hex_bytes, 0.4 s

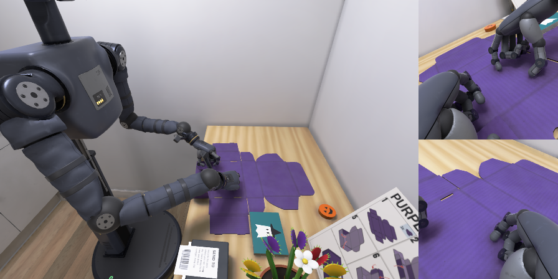R 41 649 598, -16 88 45, 94 -1 35, 42, tips 16 8 117, 15 86 118, 6 44 74, -10 40 66, -21 39 59. L -26 645 695, 15 90 -40, -92 28 28, 28, tips 17 -17 106, 16 -76 107, 6 -44 74, -10 -40 66, -21 -39 60. Base. Camera 660, -2 57 82, 100 4 0

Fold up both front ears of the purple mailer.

8008008008008008009737ED8018008008008008008008008008008008008008007FB77C518782761913B5D800800800800800800800800800800800800800800800800800800
